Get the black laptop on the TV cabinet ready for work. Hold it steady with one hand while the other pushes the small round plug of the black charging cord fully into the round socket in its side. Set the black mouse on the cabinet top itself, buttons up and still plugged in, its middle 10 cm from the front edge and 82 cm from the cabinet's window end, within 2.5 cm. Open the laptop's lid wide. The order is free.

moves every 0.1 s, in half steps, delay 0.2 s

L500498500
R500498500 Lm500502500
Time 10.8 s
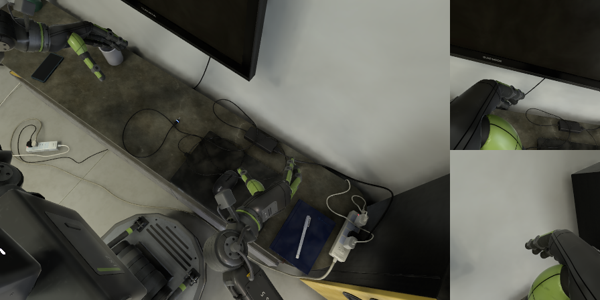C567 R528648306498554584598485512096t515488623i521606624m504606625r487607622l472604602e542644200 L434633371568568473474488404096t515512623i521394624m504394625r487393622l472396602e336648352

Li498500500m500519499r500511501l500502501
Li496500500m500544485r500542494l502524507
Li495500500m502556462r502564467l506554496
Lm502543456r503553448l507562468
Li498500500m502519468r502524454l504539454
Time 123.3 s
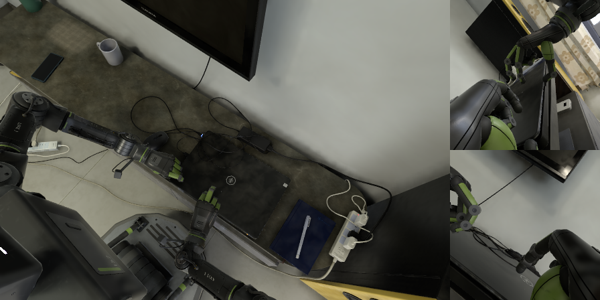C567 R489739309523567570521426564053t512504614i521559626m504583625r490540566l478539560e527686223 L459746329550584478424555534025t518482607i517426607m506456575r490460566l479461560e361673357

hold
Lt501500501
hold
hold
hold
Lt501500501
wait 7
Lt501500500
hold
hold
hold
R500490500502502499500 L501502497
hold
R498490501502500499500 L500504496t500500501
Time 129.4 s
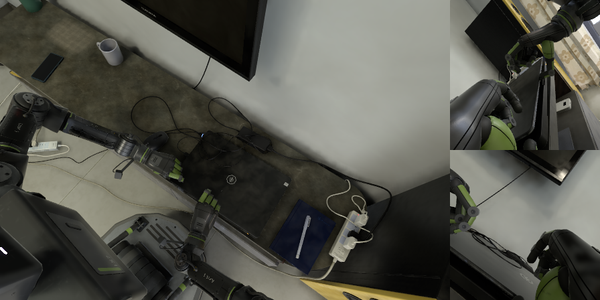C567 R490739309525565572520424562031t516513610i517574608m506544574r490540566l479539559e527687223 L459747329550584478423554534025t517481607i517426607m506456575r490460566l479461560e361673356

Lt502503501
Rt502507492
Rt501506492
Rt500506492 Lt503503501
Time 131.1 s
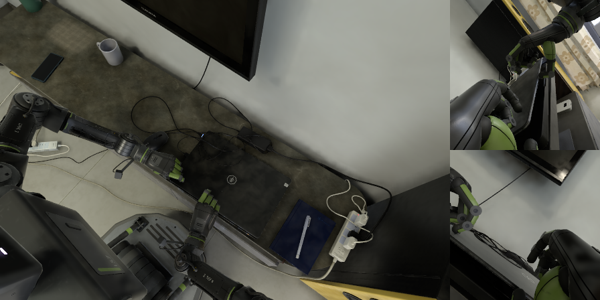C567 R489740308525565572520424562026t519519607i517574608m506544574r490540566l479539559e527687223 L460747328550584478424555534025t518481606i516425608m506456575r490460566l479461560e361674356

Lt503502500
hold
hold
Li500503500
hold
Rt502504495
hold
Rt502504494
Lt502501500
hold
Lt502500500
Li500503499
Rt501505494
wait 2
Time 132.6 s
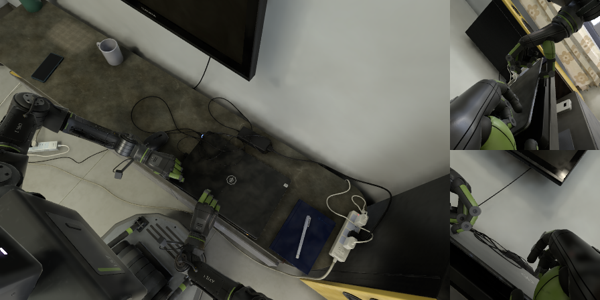C567 R489739308525565572520424562026t520518607i517574608m506544574r490540566l479539559e527687223 L460747328550584478424555534025t518481606i516425607m506456575r490460566l479461560e361674356

Li500503500
Lt499500501i500502500
Lt498498500i500503499m500500498r500500499l500500499
Lt498497500i501504499m500500497r500500497l500500498
Ll500500497
Rt501505494 Lm500500497r500500497
Lm500500497r500500497l501500497
hold
Rt501506494 Lt500498500m500500497r500499497l500499498
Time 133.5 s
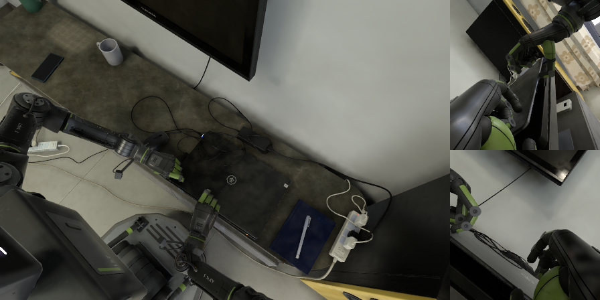C567 R489739308525565572520424562026t520518607i517574608m506544574r490540566l479539559e527687223 L460747328550583478424555534024t517480606i516425606m506456570r490460563l479461556e361674356

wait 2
Lm500500498r500499499l500499499
hold
Rt500505495
R498488505
R498494505
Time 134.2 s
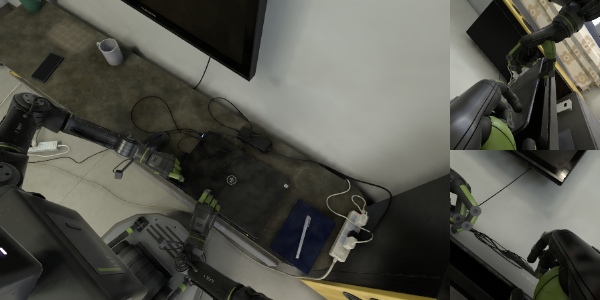C567 R489739308525565572520424562025t520519607i517574608m506544574r490540566l479539559e527687223 L460747328551583478424555534024t516480606i516425606m506456566r490459559l478459554e361674356

R502500504
R503506501 Lr500499499
R504510500 Ll500500499
R504514500 Li500502501
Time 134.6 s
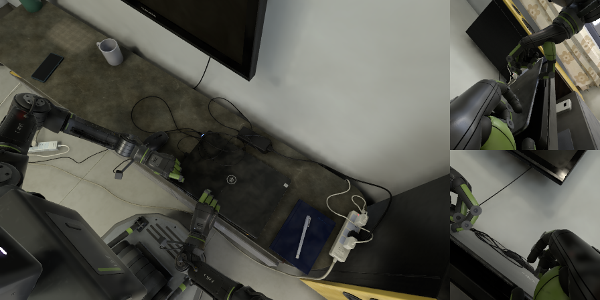C567 R489741308524565572520424561023t521521606i517574608m506544574r490540566l479539559e526688223 L460747328551583478424555534022t516479605i517427606m506456566r490458559l478459554e361674356

R499514503t499501498 Lt500501501i500501501
R490512507t499498500 L497504499t500502501i500500501m500500501r500501501l501500501
R480510513e487512523 Lm500500502r500501502l501501502
R469506519t498496502 Lm500500503r500501503l501501503
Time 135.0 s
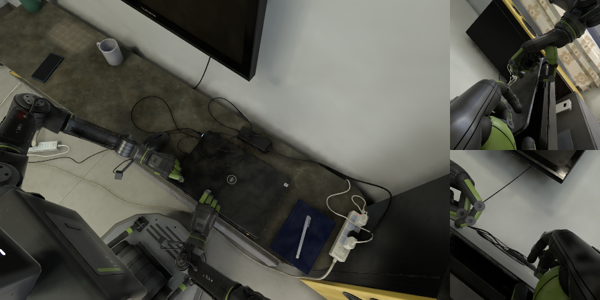C567 R489743310524564572521424561020t520524603i517574608m506544574r490540566l479539559e525690224 L460747328551583477424555534022t516479606i517426607m506456566r490458559l478459553e361674356

R465502523t498496503 Lt500502500m500500503r500501503
R466500522t498497502 Lm500500503l500500502
R473500517t498498502 Lr500500502l500500502
R483498511 Lt500498500i500502500l500500501
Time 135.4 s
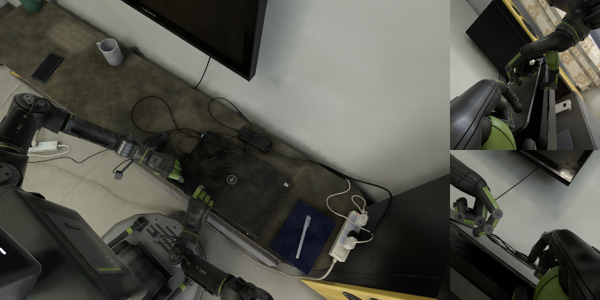C567 R482744314524565572521424561024t518520606i517574608m506544574r490540566l479539559e520693229 L460747328551583477424555534025t516481606i516425607m506456570r490459562l479460556e361674356

R490498507 Lt500497500i500504500m500500498r499500499l500500499
Rt499500500 Lm500500497r499500497l500500498
Lt501501500i500500501m500500504r500500502l500501502
Lt501502500r500500502
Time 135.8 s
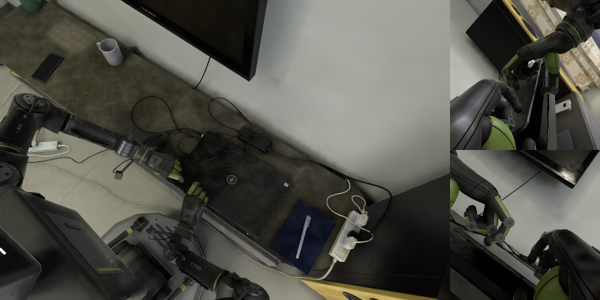C567 R479744316525565572521424562025t517519607i517574608m506544574r490540566l479539559e518695231 L460747328551583477424556534023t516479606i516426607m506456569r490459562l479460556e361674356

Lt501503500
Lt500502500r500500502l500500502
L500498500500500500500t499500500
hold
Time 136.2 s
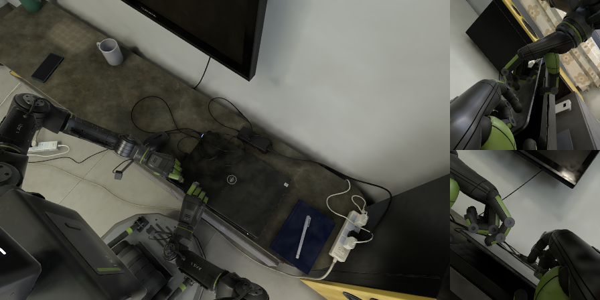C567 R479744316524565572521424562025t516519607i517574608m506544574r490540566l479539559e519695231 L459747328551583477424556534025t517481606i516425608m506456574r490459565l478461559e361674356

L502500499
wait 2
L500498500
R500498500 L493496504
R501496502 L485494510501500502500
R506494506 L472494519503498505500
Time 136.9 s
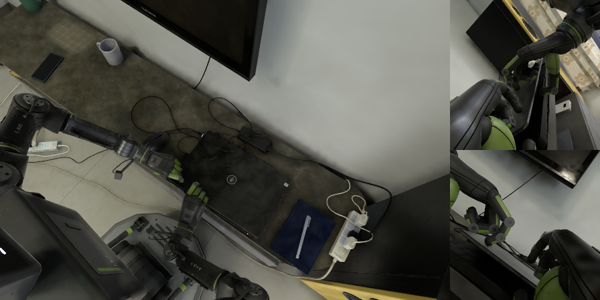C567 R479744316525565572521424562025t516519607i517574608m506544574r490540566l479539559e519695231 L459747328551583477424555534024t516480606i516425608m506456574r490459565l478461560e360674356

R509494509 L460496528505496509500
R510496511498502501500 L449500536506492515500
R513498511 L445502542508492519500
R514500513 L448502539507492517500
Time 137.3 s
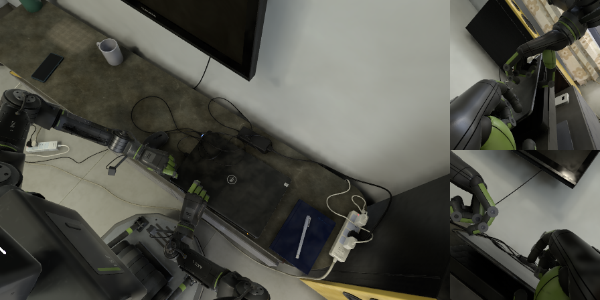C567 R480743318524566571522425562025t516519606i517574608m506544574r490540566l479539559e519694231 L450747334546587482419549533024t516480606i516425608m506456574r490459565l478461560e355668357

R514502513 L458502531506494515500
R513502511 L471502522504496512500
R512502510 L483500516504498507500
Rt499500500 L490500507502498504500
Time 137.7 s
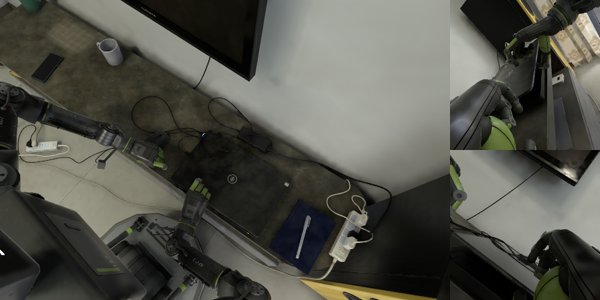C567 R481743319524566571522425563025t517519606i517574608m506544574r490540566l479539559e520693232 L440748341537592487413539530024t516480606i516425608m506456574r490459565l478461560e350661357

hold
hold
R505502502500500500500
hold
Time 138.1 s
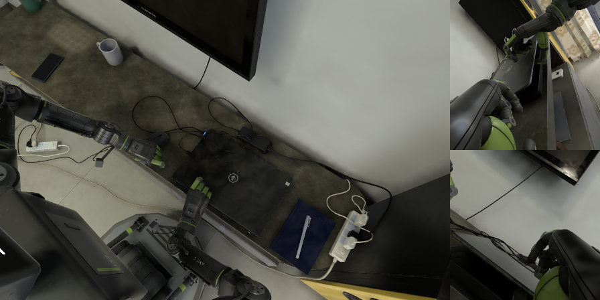C567 R482743320524566571522425562025t518519606i517574608m506544574r490540566l479539559e520693232 L439748343535593488412537530024t516480606i516425608m506456574r490459565l478461560e349660357

Rt498500500
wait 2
L503498501
L504500500
hold
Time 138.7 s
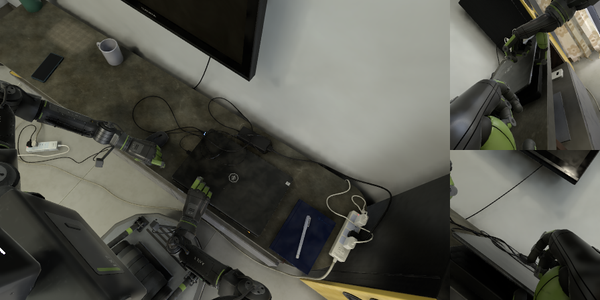C567 R482743320524567571523425563025t517519606i517574608m506544574r490540566l479539559e520693232 L439748343535593488412537530024t516480606i516425608m506456574r490459565l478461560e349660357

hold
hold
Rt498499501 Lt504498501i500497502m500500501
Lt526486504i500482507m499501515r500501507l501500501
Lt545465497i501458505m498471545r499493532l500500514
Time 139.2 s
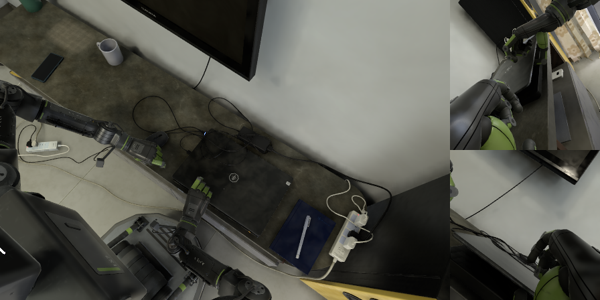C567 R482743320524567571523425563025t517520606i517574608m506544574r490540566l479539559e520693232 L440748343535593488412537530024t517480606i516425608m506456575r490459565l478461560e350660357

Lt547446483i505441491m498419544r494453554l493477541
Rt498499500 Lt526437469i508450482m499398515r494408534l481437538
Lt498445468i509473483m500421487r494407504l480422514
Rt499499500 Lt488467479i507491491l487441490
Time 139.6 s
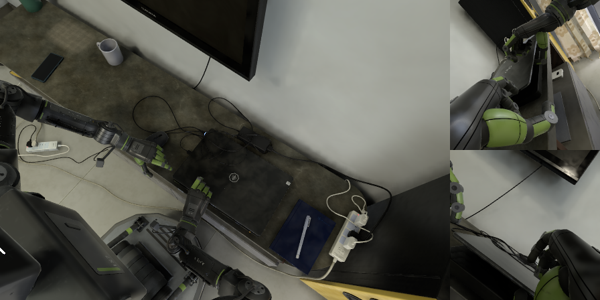C567 R482743320524567571523425563025t516520606i517574608m506544574r490540566l479539559e520693232 L439748343535593488412537530039t571430595i520366606m504387625r487418621l473441600e350660357

Lt493489492i504499499m500492494r499481487l496477488
Lt495503506i502507508m500524514r500507504l500496497
Rt500498501 Lt492511514i502515514m501579513r503554517l503522511
Rt501498501 Lt482517518i502526520m501604473r506595491l513564504
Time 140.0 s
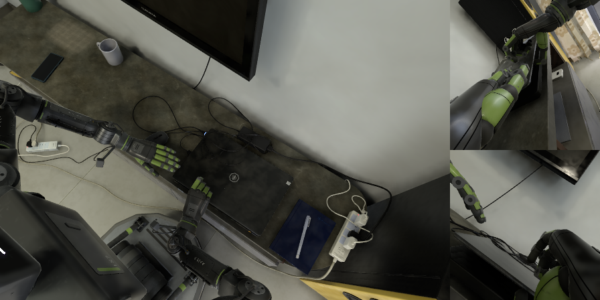C567 R482743320524567571522425563025t516520606i517574608m506544574r490540566l479539559e520693232 L440748342535593488412537530027t561400576i527359599m504357611r483363605l459384592e350660357

Lt476517514m501579446r506588452l518577473
Lt479512507i501514508m500533448r504549443l513554452
Rt501498500 Lt489506502i500510504l508519461
Lt497502500m500500493
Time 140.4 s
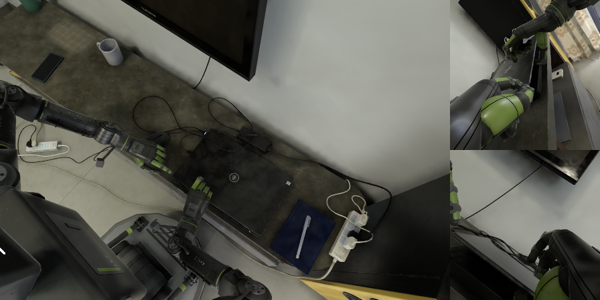C567 R482743320525566571522425563025t516519606i517574608m506544574r490540566l479539559e520693232 L439748343535593488412537530000t537418594i529384619m505461574r490464573l476463574e350660357

Rt502498500 Lt500503500m500499495r500499494l501499495
L503504501m500499496r500499495l500499496
R500498500t503499500 L505514504498500496500m500499497r500499497l500499497
R500496500 L507524505499498494500r500499498
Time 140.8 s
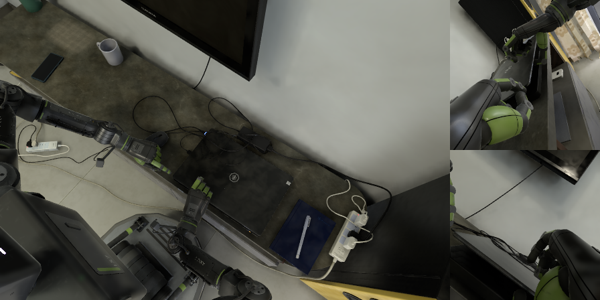C567 R482743320525567571522425563026t518518606i517574608m506544574r490540566l479539559e520693232 L440748343535593488412537530000t533421594i529390621m505460565r490463560l478463556e350661357

R501494502 L508528507499496494500
Rt498501500 L513524502497498495500
R503496501t497501500 L514514497
L515504494
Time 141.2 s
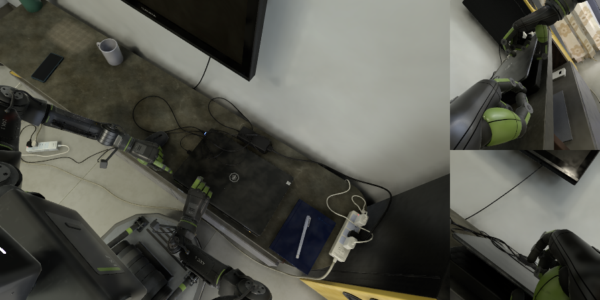C567 R482743321524566571522425563026t519518606i517574608m506544574r490540566l479539559e520693232 L442754344540591487414542528000t533422595i529390621m505460564r490462558l478463555e352667356

L514500493
L511500494
Rt498501500 L504502495i500501501
Rt498502500 L503504496i500499500
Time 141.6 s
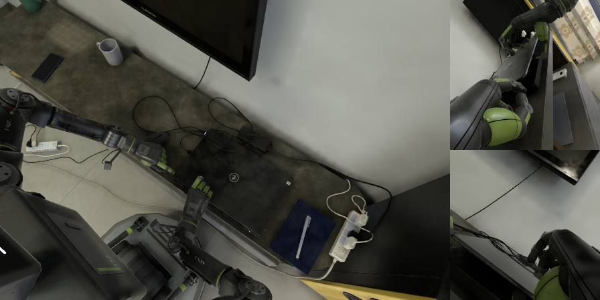C567 R483743321525566571522425563026t518518607i517574608m506544574r490540566l479539559e520693232 L444755343540591487414542528000t533422595i529391621m505460564r490462558l478463555e353668356

L501506497i500500501
Rt499502499 L499508498
hold
Li500501500
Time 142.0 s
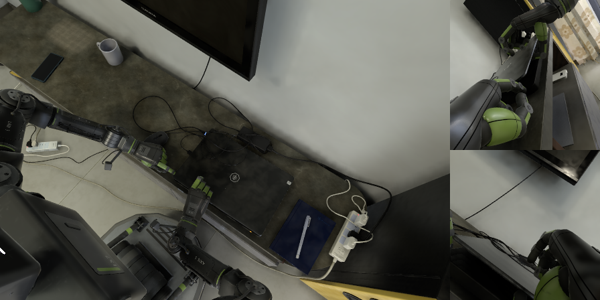C567 R483743321525566571522425562025t516519607i517574608m506544574r490540566l479539559e520693232 L444756343541590487414543528000t533422595i529389621m505460564r490462558l478463555e354669356

hold
hold
L502500499502500499500i500503501
L504498498500500496500
L507500496498500492500i500504501
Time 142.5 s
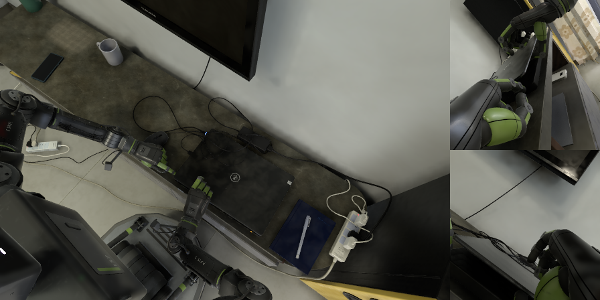C567 R483743321525566571522425562025t516519606i517574608m506544574r490540566l479539559e520693232 L444756343541590487414543528000t533422595i529388620m505460564r490462558l478463555e354670356

Rt501501500 L510502493498498492500
R500498500 L508504494i500501501
L504506495500500500500
L503508496
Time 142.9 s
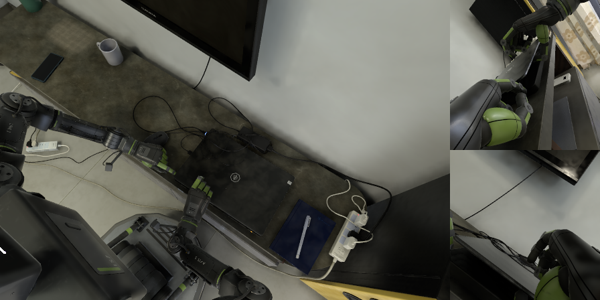C567 R483743321525566571522425562025t515519606i517574608m506544574r490540566l479539559e520693232 L445756342546587486417549527000t533422595i528393622m505460564r490462558l478463555e353672354

Rt502501499 L503508496i500499500
L503508496
Li500500499
Rt503501499 Li500500499
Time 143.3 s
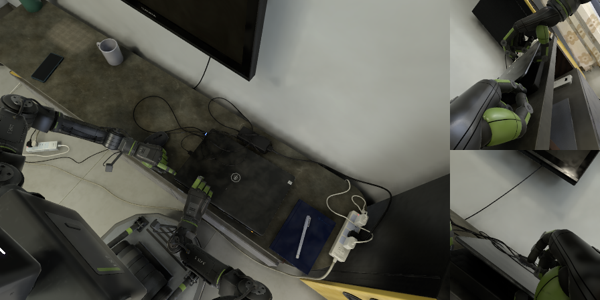C567 R483743321525566571522425562025t516519606i517574608m506544574r490540566l479539559e520693232 L445757342547587485417550527000t533422595i529390622m505460564r490462558l478463555e354673354

Li500501500
Rt503501499 Li500502501
R496494500
R494490501 Li501503501
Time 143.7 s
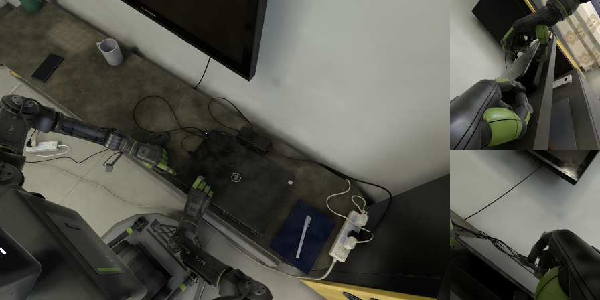C567 R483743321525566571522425562025t517519606i517574608m506544574r490540566l479539559e520693232 L446757342547587485417550527000t533422595i528389621m505460564r490462558l478463555e354673354

R493486504t503501500 L503504496
R491484505 Li501503502
R490480503t504502499 L503506496i501503502
R490478503t505503498e503494510
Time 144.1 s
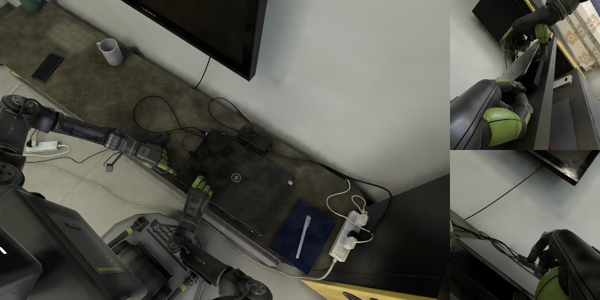C567 R483742321525566571522425563027t517518607i517574608m506544574r490540566l479539559e520693232 L446757342547587485417550526000t533422595i529389621m505460564r490462558l478463555e354673354

R491476505t505504497 Li501502501
R489472506t505505496
R491470505t505506495
R491472505t505507494 L503508494i500502500
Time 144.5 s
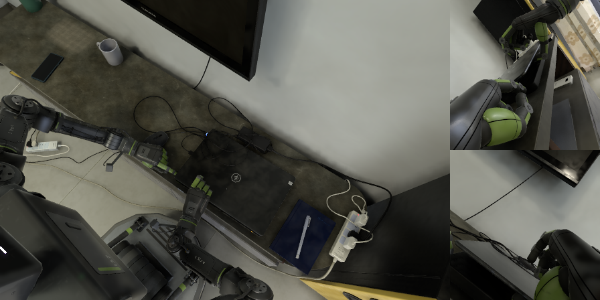C567 R482741321525566570521425563028t517516609i517574608m506544574r490540566l479539559e521692233 L445757343548586484418551526000t533422595i529388621m505460564r490462558l478463555e354673354

R491476505t504507494 Li500503501
Rt504507494
Rt504506494 Li500507502
Rt504506494 Li500509503
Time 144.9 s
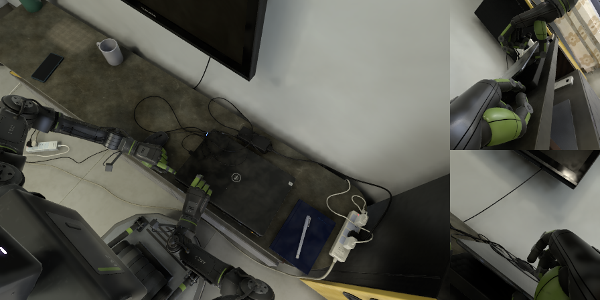C567 R482739321525566571521425563026t517518608i517574608m506544574r490540566l479539559e521691233 L445757343549586484418551526000t533422595i529386620m505460564r490462558l478463555e353673354

Rt504505494 Li500509503
R491480505501502502500t504504494 Li501509503
Rt503504494 Li501509503
R491482505
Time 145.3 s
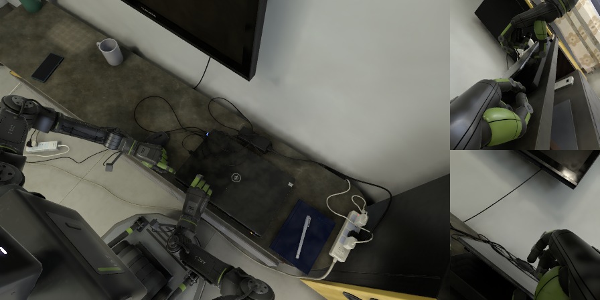C567 R482739321526566571521425563024t518520606i517574608m506544574r490540566l479539559e521691233 L446757343549586484418551526000t533422595i528388620m505460564r490462558l478463555e354673354

R491480505
R491476505t503502496 Li501508503
R494472506
R494468506
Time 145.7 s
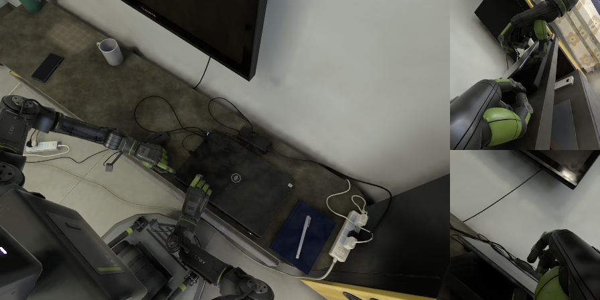C567 R482739321526566571521425563023t519521605i517574608m506544574r490540566l479539559e521692233 L446757343548586484418551526000t533422595i528391621m505460564r490462558l478463555e354673354

R494466506t502501496
R495466507
R495466507t502501497
R495468507 Li502506502
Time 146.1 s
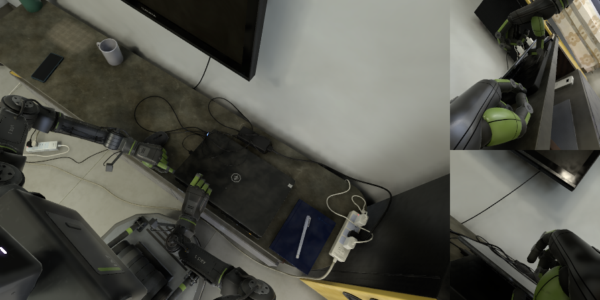C567 R482736321526566570521425563024t519520606i517574608m506544574r490540566l479539559e522691232 L446757343548586484418551526000t533422595i528391622m505460564r490462558l478463555e354673354

R495470507 Li502505502
R494474506
Li502505501
hold
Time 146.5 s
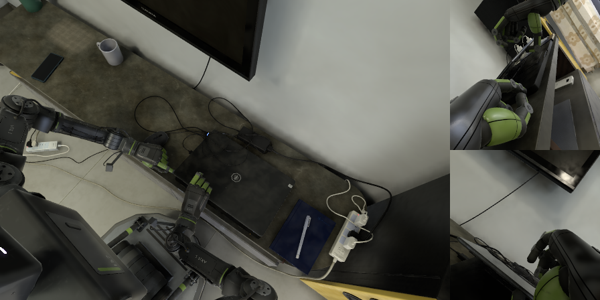C567 R483734322526566570521425563026t519519606i517574608m506544574r490540566l479539559e523690232 L446756343548586484418551526000t533422595i529391622m505460564r490462558l478463555e354673354

hold
hold
Li501506502
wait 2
Rt502503496
hold
